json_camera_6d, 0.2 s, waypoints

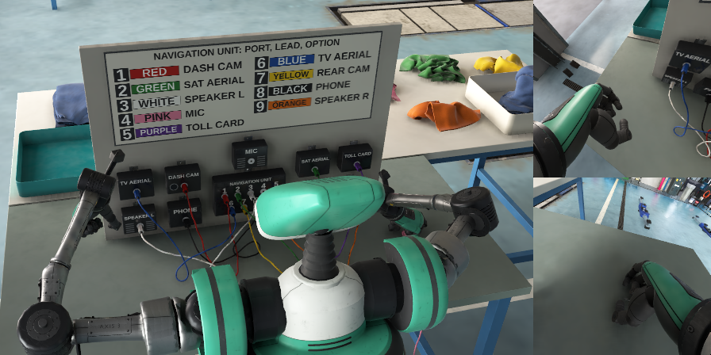R 420 160 2029, -3 57 82, 100 3 1, 18, tips 16 23 107, 17 69 108, 6 44 68, -10 42 59, -22 41 54. L -380 122 1599, 33 64 69, 88 4 -47, 10, tips 17 -29 106, 18 -65 108, 6 -44 74, -10 -40 66, -21 -39 59. Base. Camera 1272, 3 -82 -57
{"right": {"position": [0.420, 0.160, 2.029], "rotation": [0.016, -0.823, 0.567, 0.999, 0.029, 0.014], "gripper": 0.018, "thumb": [0.016, 0.023, 0.107], "index": [0.017, 0.069, 0.108], "middle": [0.006, 0.044, 0.068], "ring": [-0.010, 0.042, 0.059], "little": [-0.022, 0.041, 0.054]}, "left": {"position": [-0.380, 0.122, 1.599], "rotation": [0.330, -0.763, 0.556, 0.884, 0.042, -0.466], "gripper": 0.010, "thumb": [0.017, -0.029, 0.106], "index": [0.018, -0.065, 0.108], "middle": [0.006, -0.044, 0.074], "ring": [-0.010, -0.040, 0.066], "little": [-0.021, -0.039, 0.059]}, "base": [0.000, 0.000, 0.000]}

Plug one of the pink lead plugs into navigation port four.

{"right": {"position": [0.420, 0.160, 2.029], "rotation": [0.015, -0.823, 0.567, 0.999, 0.028, 0.014], "gripper": 0.022, "thumb": [0.018, 0.019, 0.107], "index": [0.017, 0.068, 0.108], "middle": [0.006, 0.044, 0.073], "ring": [-0.010, 0.041, 0.063], "little": [-0.021, 0.040, 0.056]}, "left": {"position": [-0.380, 0.123, 1.599], "rotation": [0.330, -0.763, 0.556, 0.883, 0.042, -0.467], "gripper": 0.010, "thumb": [0.017, -0.029, 0.106], "index": [0.018, -0.065, 0.108], "middle": [0.006, -0.044, 0.074], "ring": [-0.010, -0.040, 0.066], "little": [-0.021, -0.039, 0.060]}, "base": [0.000, 0.000, 0.000]}
